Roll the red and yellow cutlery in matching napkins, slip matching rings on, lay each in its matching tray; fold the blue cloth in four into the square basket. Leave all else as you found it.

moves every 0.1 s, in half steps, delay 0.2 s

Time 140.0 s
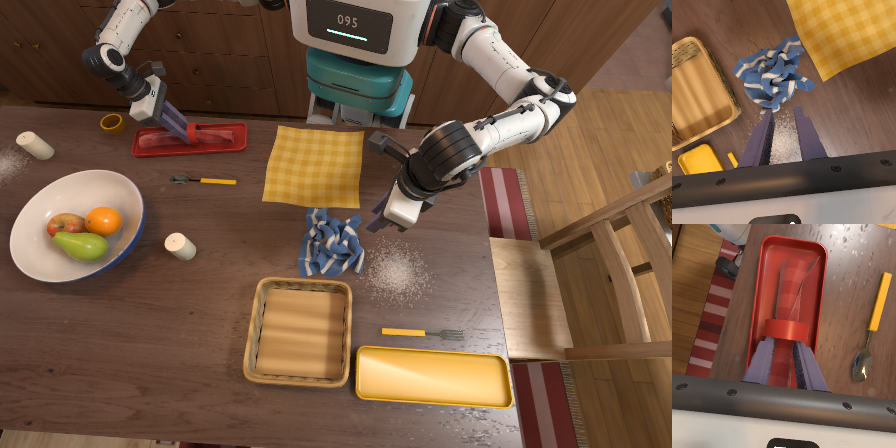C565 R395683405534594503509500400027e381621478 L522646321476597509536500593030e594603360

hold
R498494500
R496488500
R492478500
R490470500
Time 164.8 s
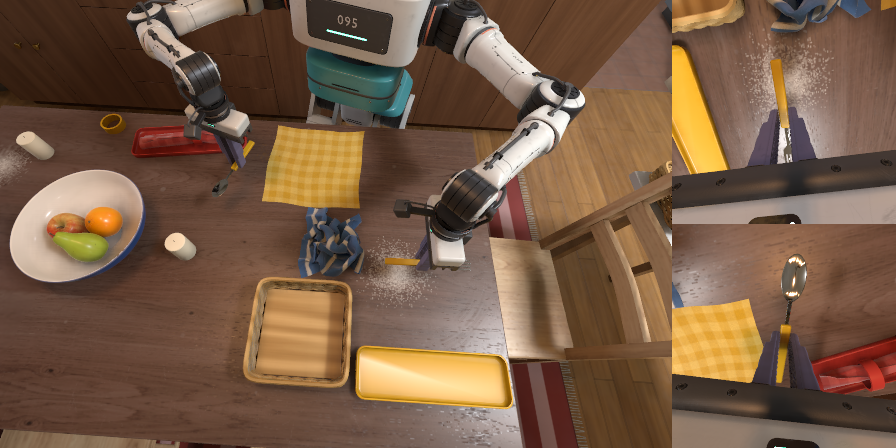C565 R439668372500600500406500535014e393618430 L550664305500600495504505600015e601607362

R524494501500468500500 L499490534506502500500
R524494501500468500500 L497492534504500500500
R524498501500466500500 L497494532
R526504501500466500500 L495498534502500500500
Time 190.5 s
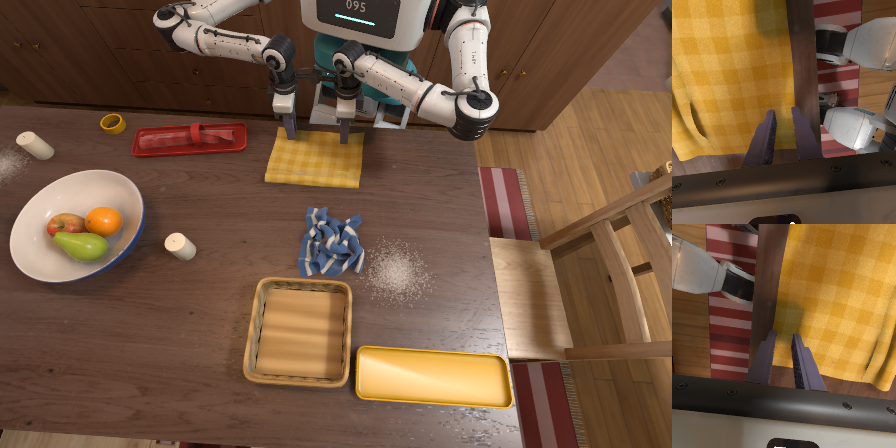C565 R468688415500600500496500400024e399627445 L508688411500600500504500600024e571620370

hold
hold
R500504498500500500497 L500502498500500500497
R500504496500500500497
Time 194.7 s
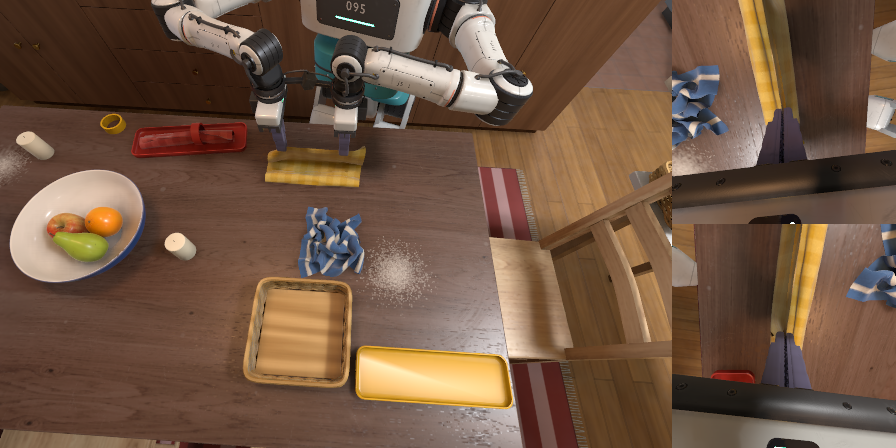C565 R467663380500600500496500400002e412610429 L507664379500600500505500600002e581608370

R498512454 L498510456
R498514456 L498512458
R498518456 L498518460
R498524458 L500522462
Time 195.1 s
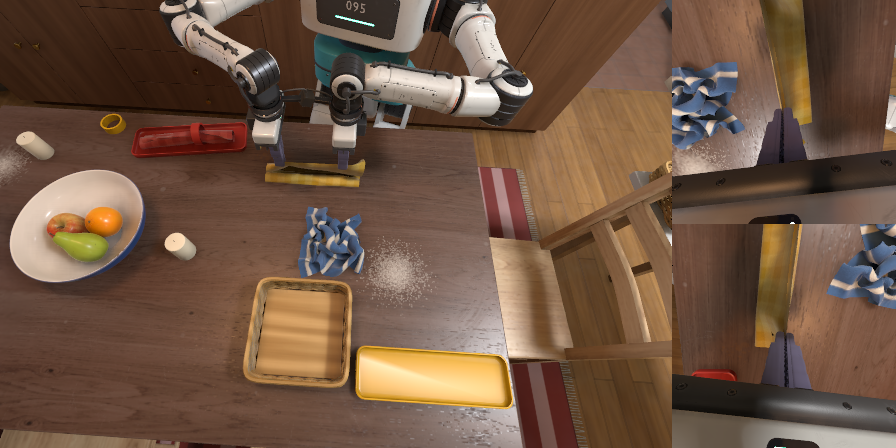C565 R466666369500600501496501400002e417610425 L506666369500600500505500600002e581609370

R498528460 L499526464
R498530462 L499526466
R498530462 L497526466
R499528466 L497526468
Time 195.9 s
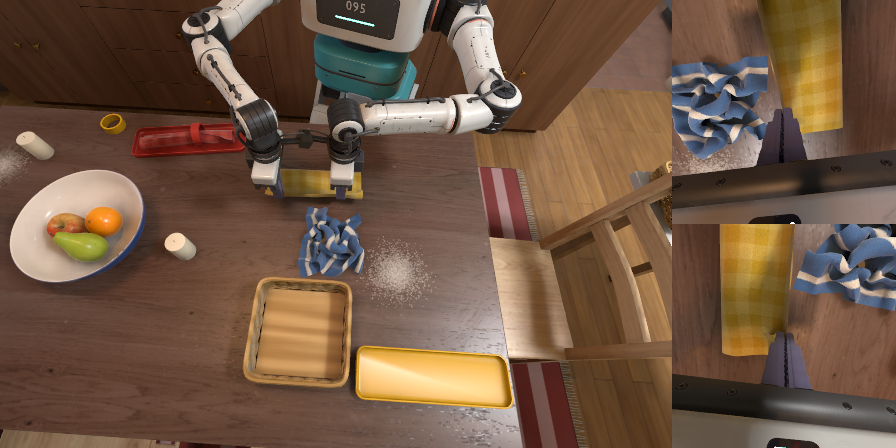C565 R465677352500600501496501400002e429615418 L506676353500600500505500600002e578614370

hold
R500500500 L500500500
hold
hold
R500502498 L500500498
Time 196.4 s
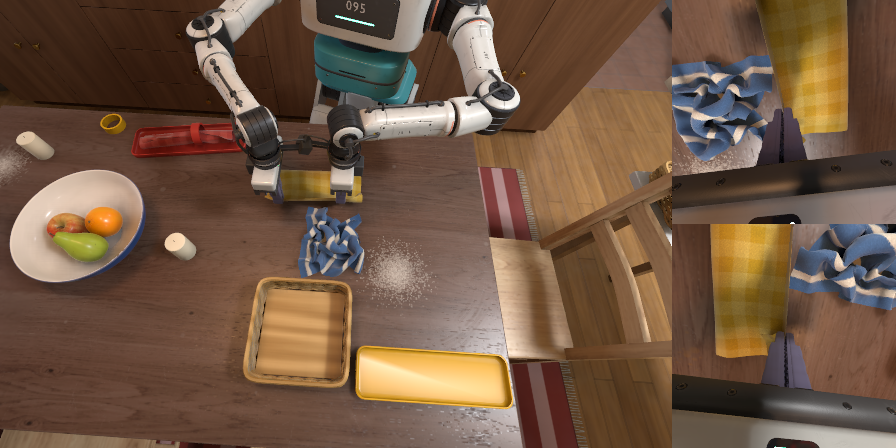C565 R465678351500600500496500400002e430616417 L506678351500600500505500600002e578615370

R500504496 L500502496
R500506494 L500504494
R500508490 L500506490
R498510488 L501506486
R499512486e512500496 L499508484
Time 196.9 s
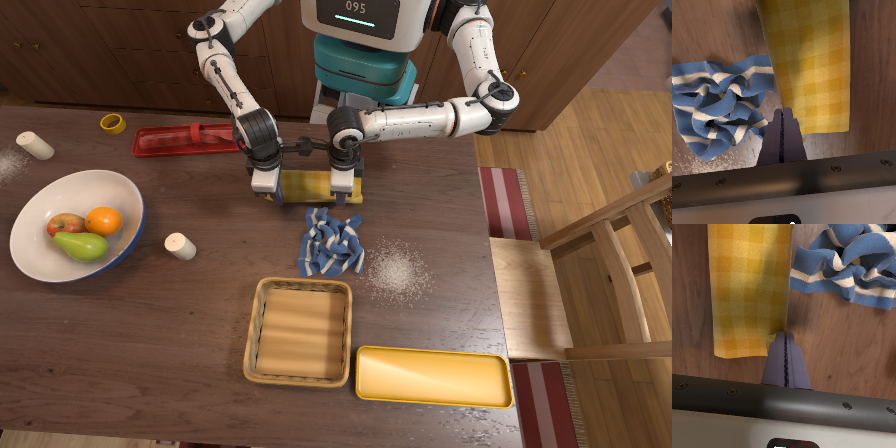C565 R465679350500600500496500400002e431616417 L506678351500600500505500600002e578615370

R499514486e512498496 L499508484
R499514486 L501508486
R499512486 L501508486
R498508488 L498504488
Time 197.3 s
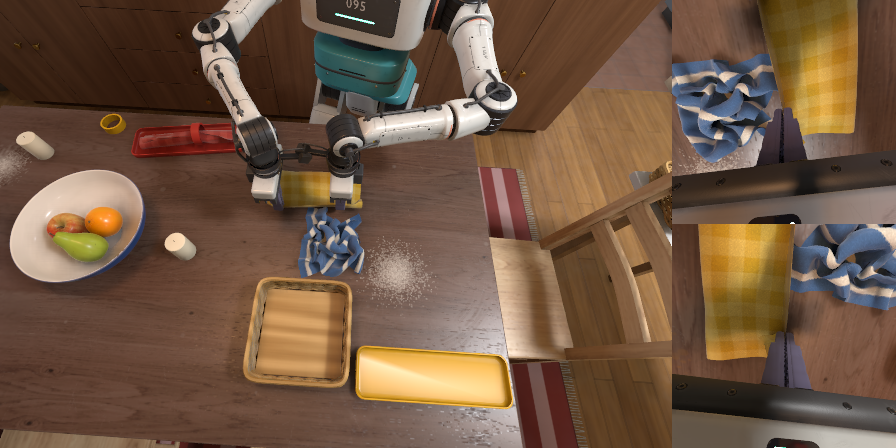C565 R465682347500600500496500400002e434616415 L505680347500600500505500600002e577615370

R500506492 L500502492
R500504494 L500502496
hold
hold
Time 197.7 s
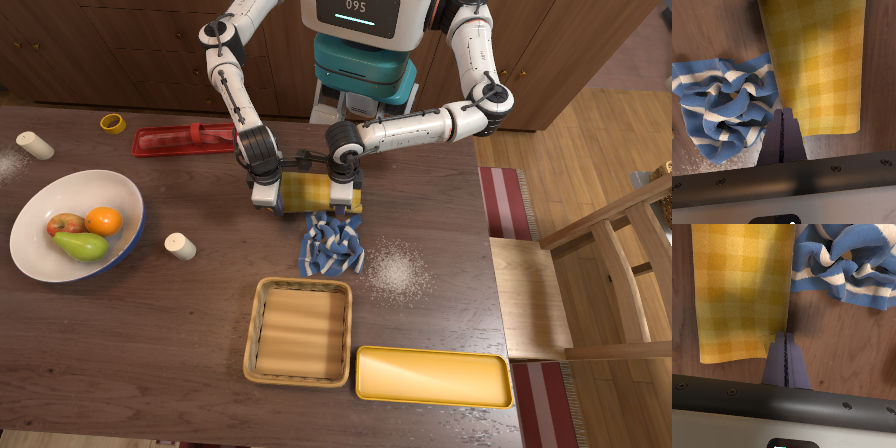C565 R465684344500600500496500400002e437617414 L505681345500600500505500600002e576616370

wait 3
L500500498
R498500498500500500507 L500500496500500500510
R498502496 L500498496500500500507
R500502494500500500512 L500498496500500500512
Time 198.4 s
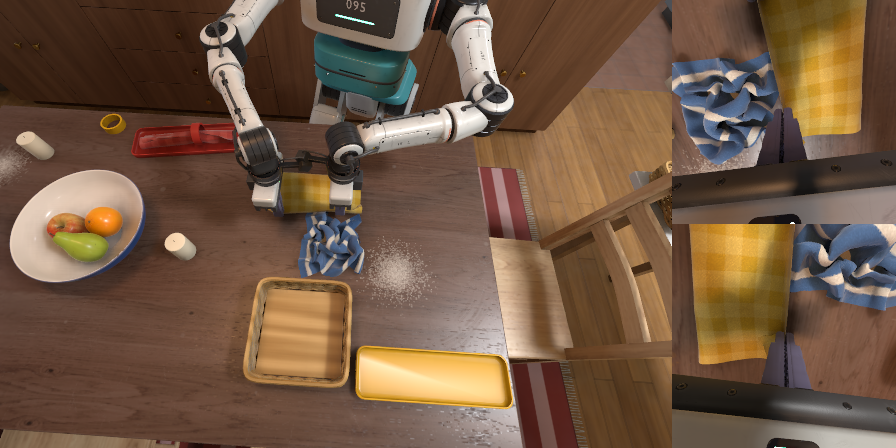C565 R465684344500600500496500400002e437617414 L505681344500600500505500600002e576616370

R500502494 L500498494
R500502494 L498498494500500500508
R500502492 L498498494
R500500492 L500498494
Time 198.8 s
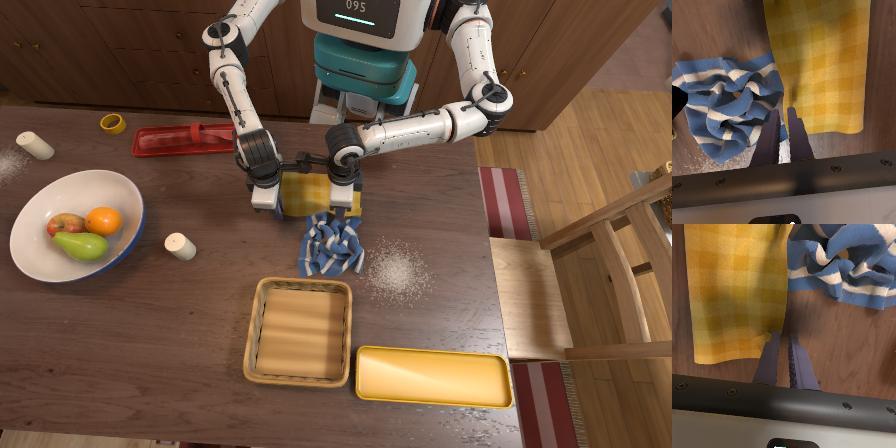C565 R465684343500600500496500400014e439617414 L505681343500600500504500600012e576616370

R500496490 L500496492
R500490490500500500503 L500490494
R500484492 L500484496
R500474498 L500478500
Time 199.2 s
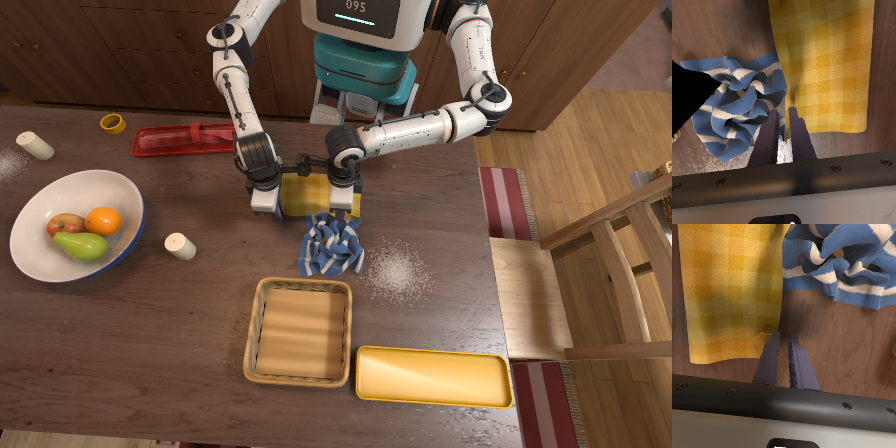C565 R465684341500600500496500400014e442617413 L505680342500600500504500600015e575616370

R500466506 L500472506
R499464518500500500505 L497470516500500500506
R501466532 L495474528
R504474546500500500510 L492482542500500500517e506486500
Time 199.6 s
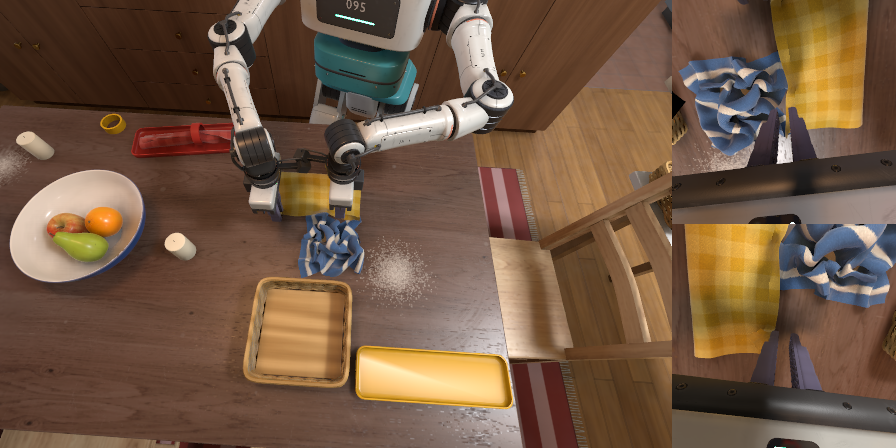C565 R465679341500600500496500400017e443615412 L505675342500600500505500600015e575613370

R506484560 L488492556
R505492568500500500512e435498531 L483498563500500500528
R505498572e439498534 L483502567
R505498572502500498509 L483504565502500500510
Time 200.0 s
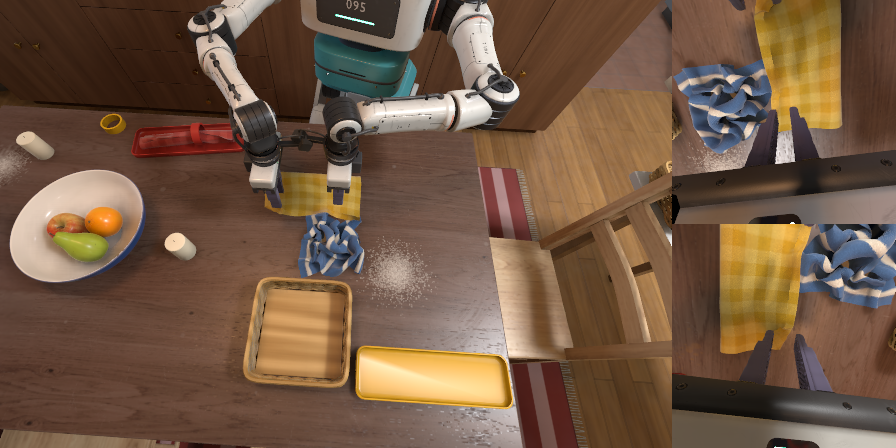C565 R466673350500600499496499400032e430613417 L503671351500600499505501600030e576611370

R507498566 L484504559
R506500552502500500503 L488502548
R503500534 L493502532502500500503
R501500518 L497500516
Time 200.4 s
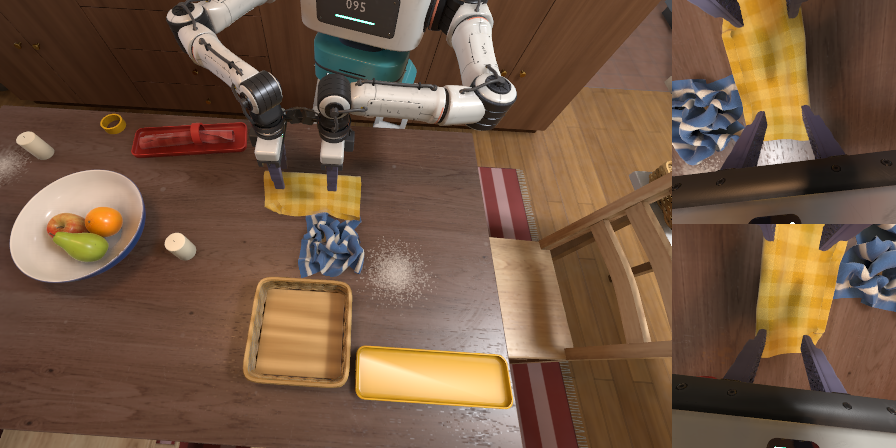C565 R467672366500600499496499400053e418613424 L500672365500600500504500600053e574612370

hold
L500500500500500500500
hold
hold
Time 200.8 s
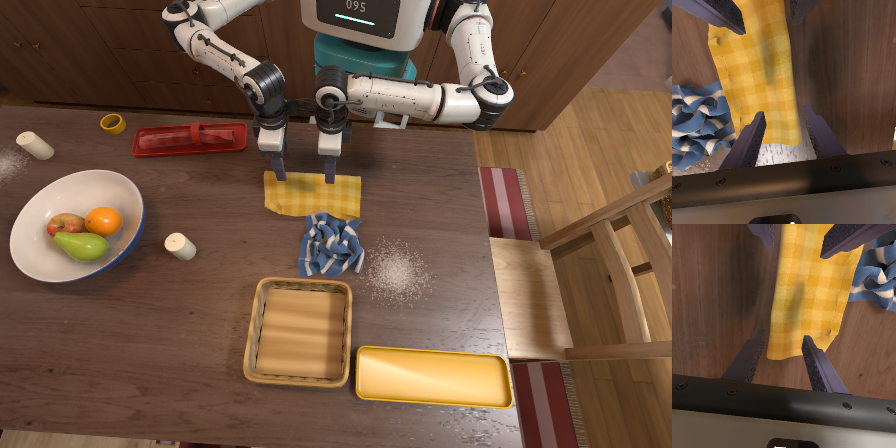C565 R467672371500600499496499400056e416614425 L499672370500600500505500600056e574612370

hold
R500506500 L498506500
R500514502 L498512502
R498524504 L498524504
R498534506 L498532506
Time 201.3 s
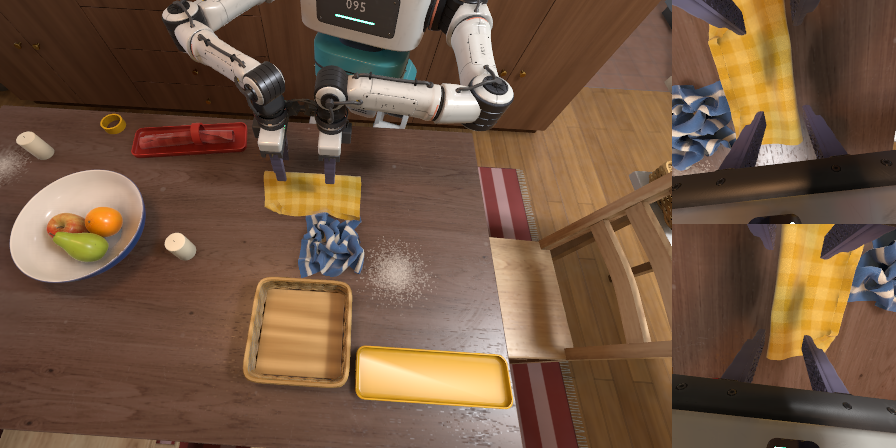C565 R467672371500600500496499400056e416614425 L499672370500600500504500600056e573612370

R500538506 L498536506
R498534502 L498534504
R498530500 L500530502
R500526500 L500526500
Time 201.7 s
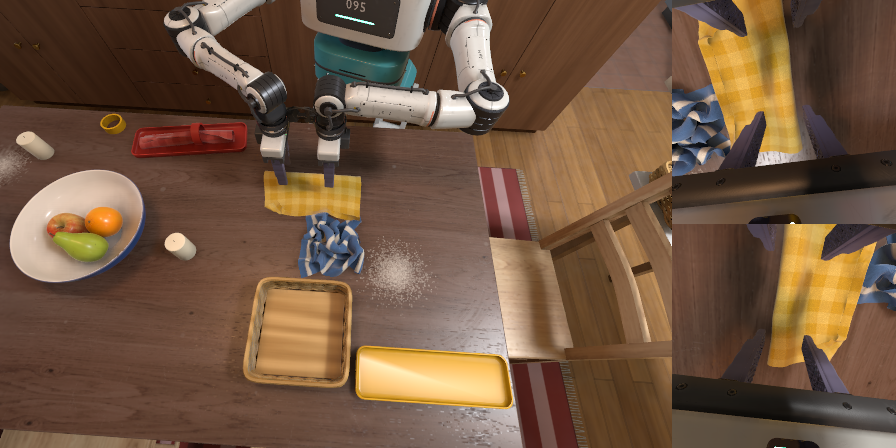C565 R467679372500600500496500400056e415618426 L498679371500600500504500600056e573615370

R500522500 L500524500
R500520502 L500520500e500502500
R500516500 L500514500
R500508500 L498508500
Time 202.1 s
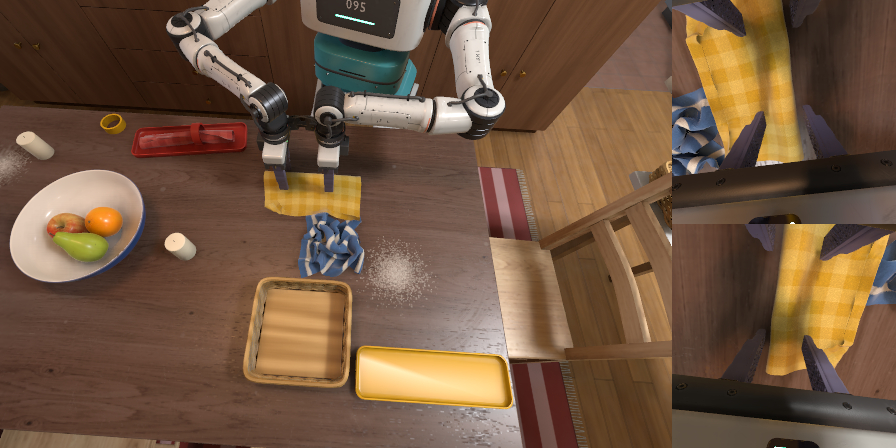C565 R467685372500600500496499400056e415621426 L498685371500600500504500600056e573619370

L500504500
R500500500
hold
hold
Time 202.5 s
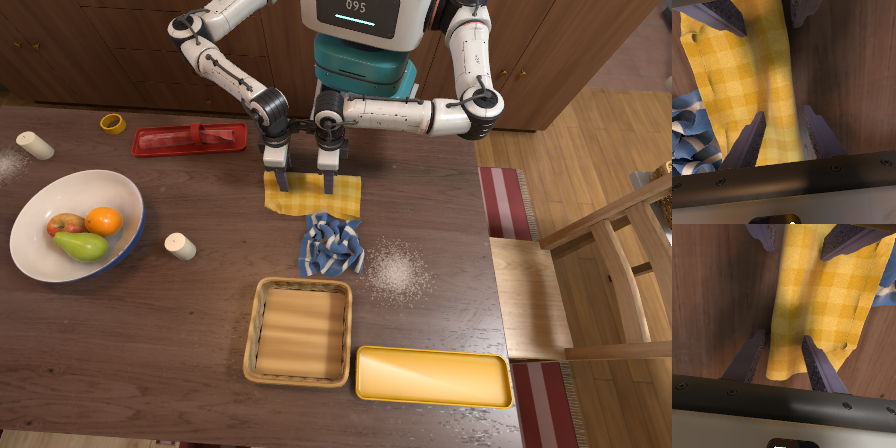C565 R467687372500600500496500400056e415622427 L498687371500600500504500600056e573619370

R500500500500500500497 L500500500500500500497
L500500502
R500500502
Re498490500
R500500500500500500497 L500500500500500500497
R500500500502500500497
R500500500502500500497 L500498500500500500497
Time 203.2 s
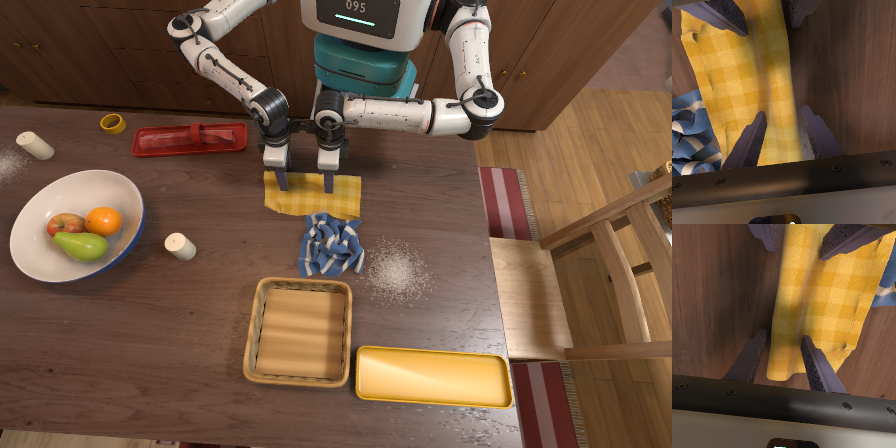C565 R467688372500600499496499400053e415621427 L498687371500600500504500600053e573619370

R500500500500500500497 L500500500
R500500500500500500497 L500500500500500500497
R500500500500500500497
R500500500500500500497 L500500500500500500497
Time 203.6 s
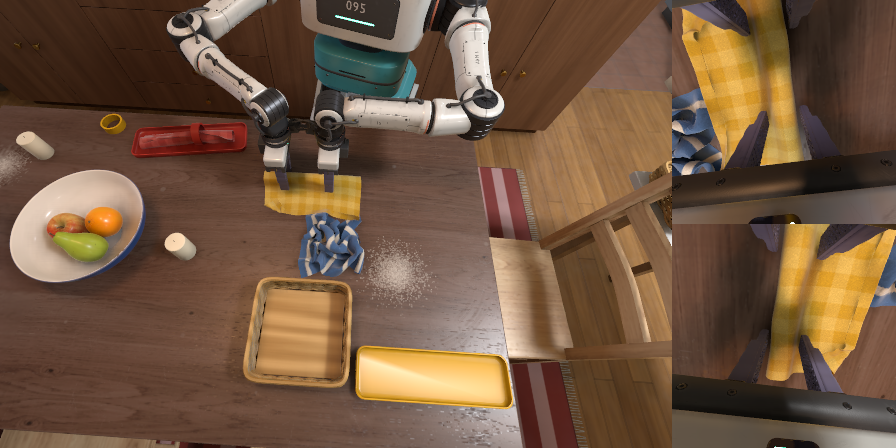C565 R467687372500600500496500400047e415621426 L498687371500600500504500600048e573619370

R500500500500500500497
R500500500500500500497
R500500500500500500497
R500500500500500500497
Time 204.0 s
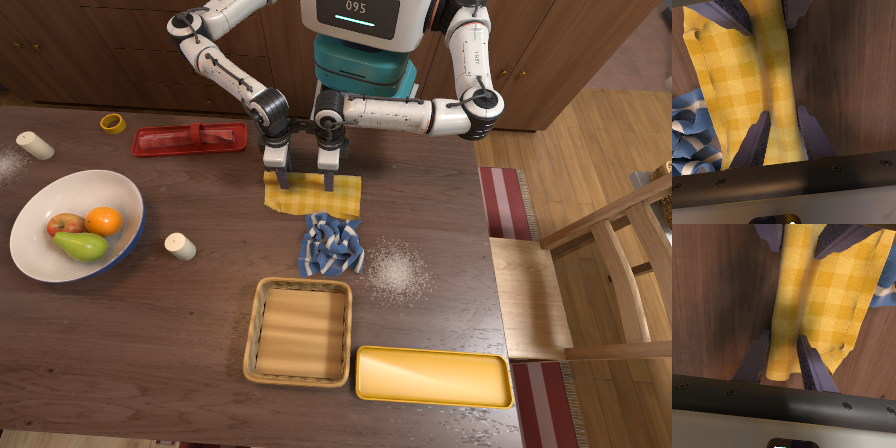C565 R467687372500600500496500400041e415621426 L498687371500600500504500600042e573619370

R500500500500500500497
hold
hold
hold
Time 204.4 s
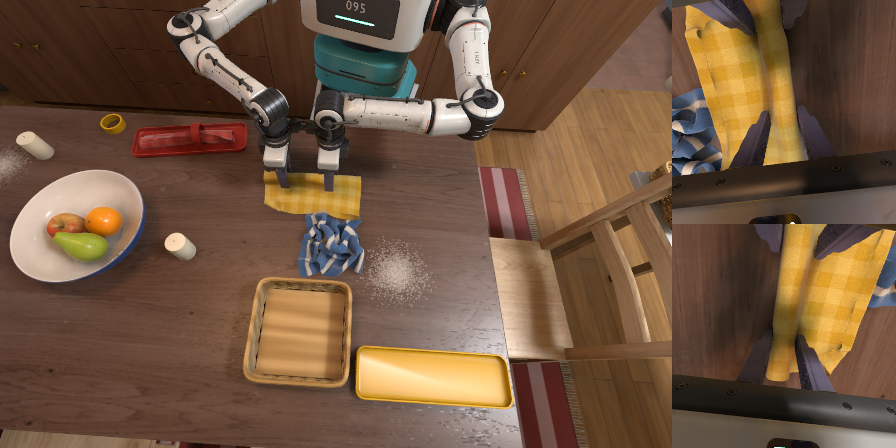C565 R467687372500600500496500400035e415621426 L498687371500600500504500600042e573619370

R500500500500500500497 L500500500500500500497
hold
R500500500500500500497
hold
R500500500500500500497
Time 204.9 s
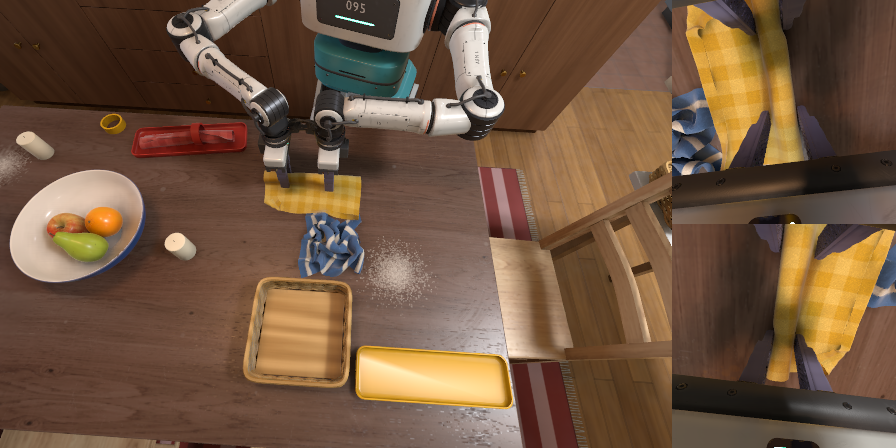C565 R467687372500600500496500400032e415621426 L498687371500600500504500600042e573619370

L500500500500500500497
R500500500500500500497
L500500500500500500497
R500500500500500500497
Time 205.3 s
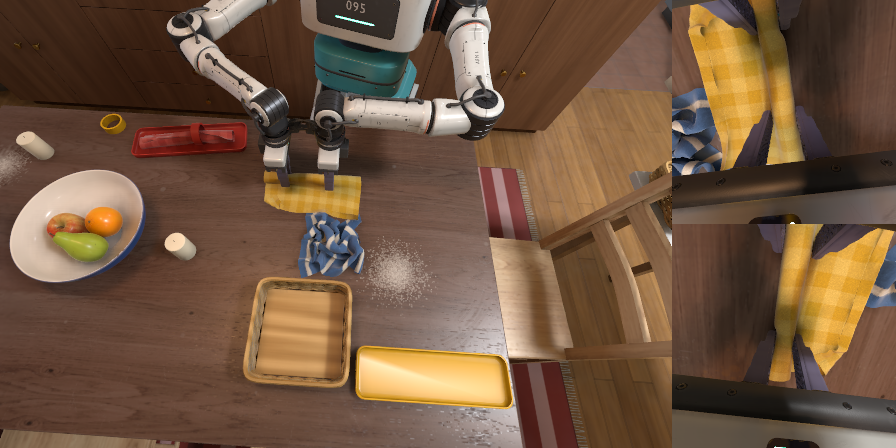C565 R467687372500600500496500400026e415621426 L498687371500600500504500600036e573619370

L500500500500500500497
R500500500500500500497
L500500500500500500497
R498502500500500500497 L500500500500500500497
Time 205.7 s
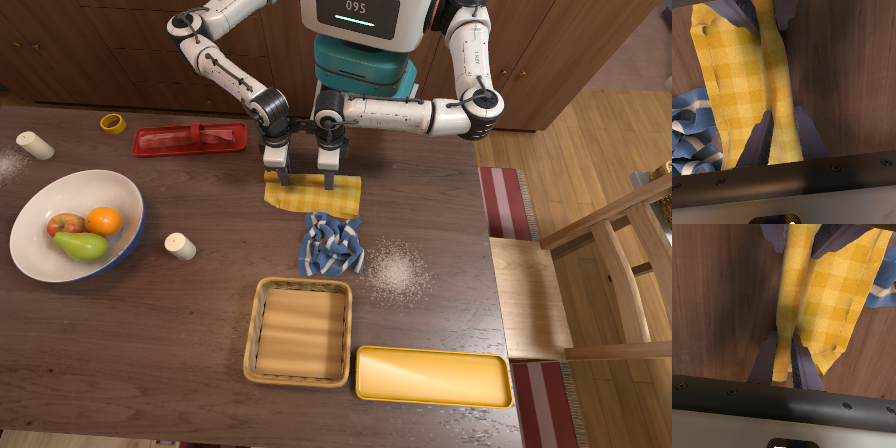C565 R467687372500600500496500400021e415621426 L498687371500600500504500600032e573619370

L500500500500500500497
R500500500500500500497
R500500500
L500500500500500500497
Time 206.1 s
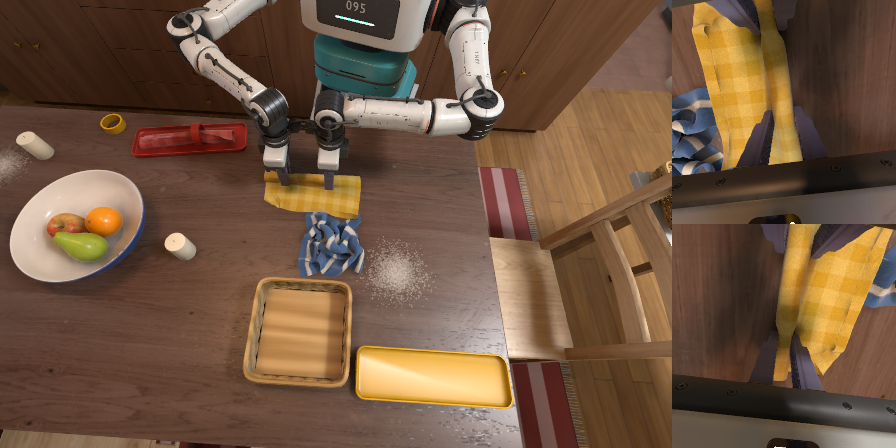C565 R467688372500600500496500400019e415621427 L498687371500600500504500600031e573619370

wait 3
R500496500 L500496502
R500488500 L502488502
R500476502500500500497 L502476502
R500466504 L500466504
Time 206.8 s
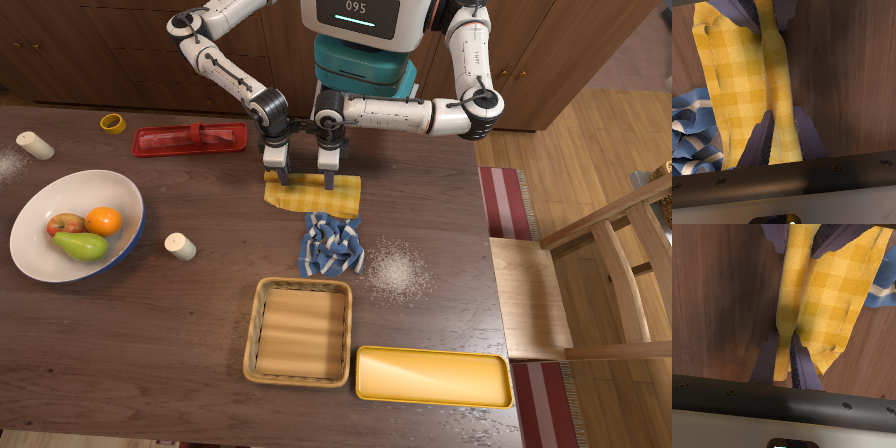C565 R467687372500600500496500400018e415621427 L498687371500600500504500600031e573619370

R500460506 L500460506
R502458510 L500458510500502498497
R501458516 L501458516
R501458520 L501458520500500500500
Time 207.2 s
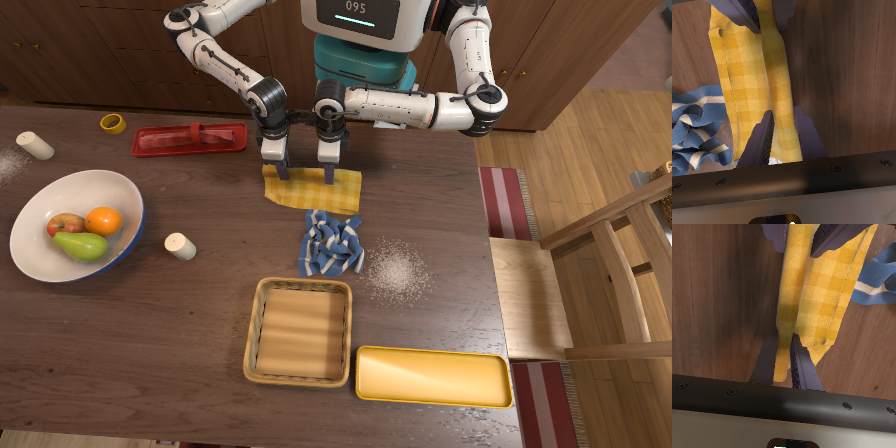C565 R467680373500600500496500400018e414618427 L498680372500600500504500600031e573616370

R501458522 L501460522
R501460524 L501460524
R501462524 L501462524502500500497e494474502
R501462524 L501462526
